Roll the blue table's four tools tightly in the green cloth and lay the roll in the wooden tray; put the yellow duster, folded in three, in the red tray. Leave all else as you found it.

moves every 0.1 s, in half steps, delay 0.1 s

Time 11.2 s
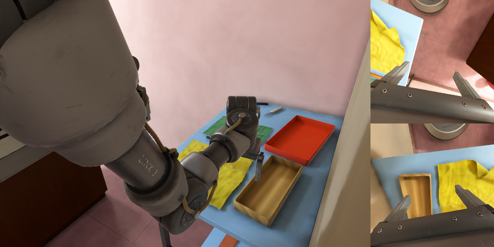C529 R532620384500600500413500550110e488575323 L443604457500600500413500549110e396563397

hold
R500506500 L500506500
R500518500e500518500 L500518500e500518500
R500528500e499532502 L500528500e500532500
R500528500e499532502 L500528500e500534500
R502514501e499516502 L500514500e500516500
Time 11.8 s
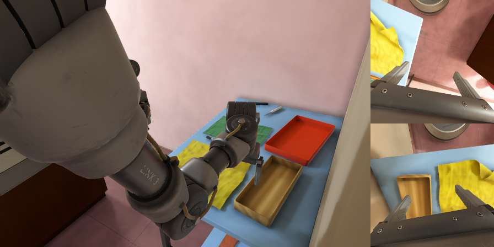C529 R532624384500600500413500550110e488579323 L443608457500600500413500549110e396566397

R500504500
hold
hold
hold
R473506498513472490460 L493512484517490487460
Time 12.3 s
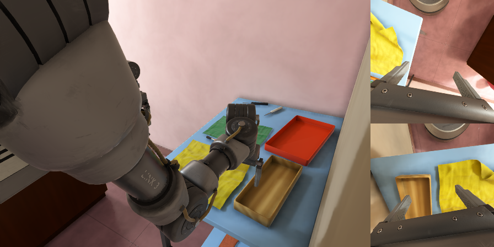C529 R532625384500600500413500550110e488581323 L443609457500600500413500549110e396568397

R445510494524442480460 L488524462532478475460
R416512488516420482460 L477532434524470477460
R402512487503408488460 L472536419507464485460
R400518490495402490460 L473546418496460491460
R404522492492400490471 L475550422493458493500
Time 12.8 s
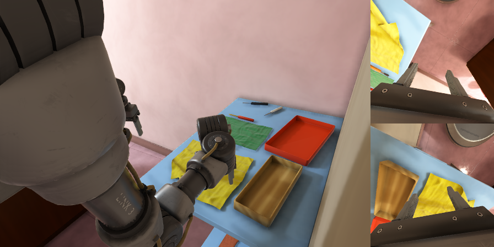C529 R511629381507599513402510480059e474587311 L437618440512598517403508523056e380583376

R404522492491400492500 L475550419489456495500
R405518491489404495500e457502490 L472546415488458497500
R417514489488418497500e466502486 L471544414488460500500
R437510492489438498500e479502485 L474542420487462502500
R465506495494466501500e489500491 L479536438486468503500
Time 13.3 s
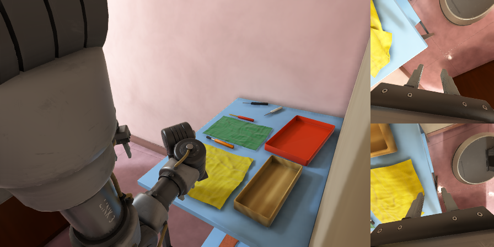C529 R490633379504600509443509419044e465587308 L431629421509599512401511488044e370588365

R490504501499488502500e495500497 L488526455487476506500
L493514477
hold
L500500500500500500500
hold
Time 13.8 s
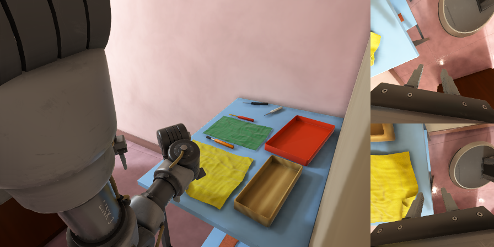C529 R487634379502600508451508413044e464588307 L429634413505600506404507473044e366589361

hold
R501500498
Re505502491
Re511504486
Re513504482
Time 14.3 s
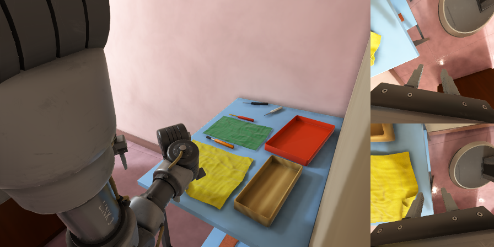C529 R487634379502600508451508413044e465588305 L429634413505600506404507473044e366589361

Re514504485
R500500500
hold
hold
hold
B501500504
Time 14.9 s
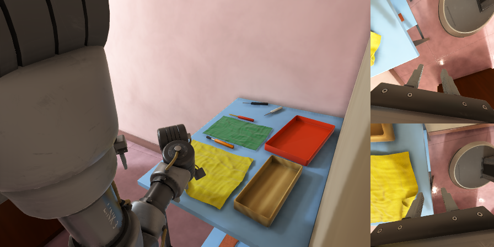C529 R487634379502600508451508413044e466588303 L429634413505600506404507473044e366589361

B502500510
B503500518
B503500525
R499500502 L497500501 B505500531
B506500537
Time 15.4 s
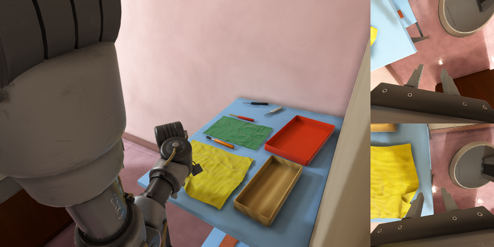C529 R484634384502600508455508411044e467588307 L424634415505600506405507469044e364589360

B507500543
R499500502 B508500549
B509500555
L497500501 B510501560
B510501565
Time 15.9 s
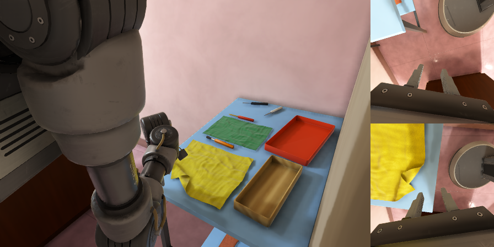C529 R471634399500600508470508405044e467588321 L407633420504600507412507454044e357589356

R499500502498498499500 B511501569
B511501572
R498500499500500500500 L500500500500498500500 B512501576
L500500500 B513501578
B514501581
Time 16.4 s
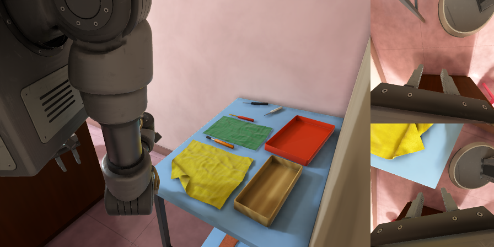C529 R446634419499600507497507400044e463588342 L378634421502600508427507432044e347589346

B513501583
B513501585
R500498500 B514501585
B514501585
B514501586
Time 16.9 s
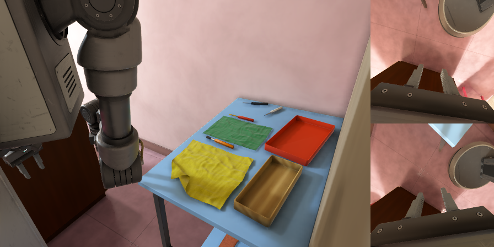C529 R407633433496600507531507405044e447588369 L343633413499600508455507411044e338589330

B514501584
B513501583
B513501580
B513501579
B512501575
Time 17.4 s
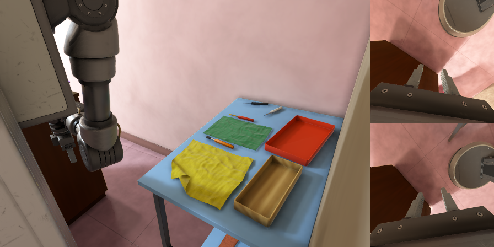C529 R370633434494600505558507419044e428588385 L315633395497600507484507401044e336589315

B511501571
B511501566
B510501563
B509501558
B508501552
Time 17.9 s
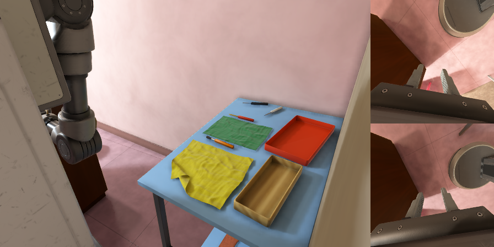C529 R342634428493600504576507435044e413588392 L298634377495600507508507401044e337589305

R503500499 B508501546
B507501540
R502500501 L502500501 B506501535
B504501528
L502500501500502500500 B503501521
